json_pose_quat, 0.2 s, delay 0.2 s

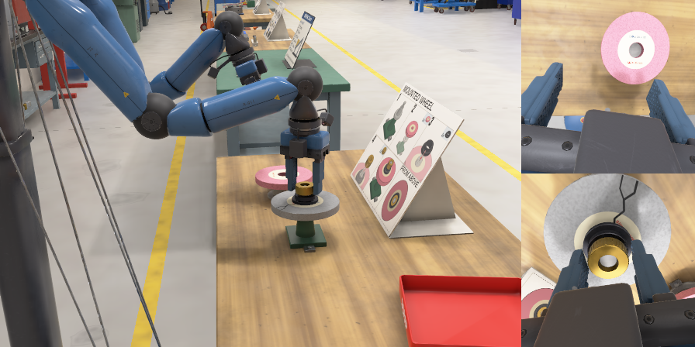R 606 -255 125, -1 0 -100, -87 50 1, 49. L 540 92 230, 36 -10 -93, -12 -99 6, 94. Base. Camera 455 -1525 597, 4 94 -33, 100 -6 -3
{"right": {"position": [0.606, -0.255, 0.125], "rotation": [0.003, 0.502, -0.865, -0.003], "gripper": 0.049}, "left": {"position": [0.540, 0.092, 0.230], "rotation": [0.039, 0.980, -0.053, 0.187], "gripper": 0.094}, "base": [0.000, 0.000, 0.000]}

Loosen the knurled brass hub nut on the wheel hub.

{"right": {"position": [0.605, -0.256, 0.124], "rotation": [0.004, 0.099, -0.995, -0.002]}}
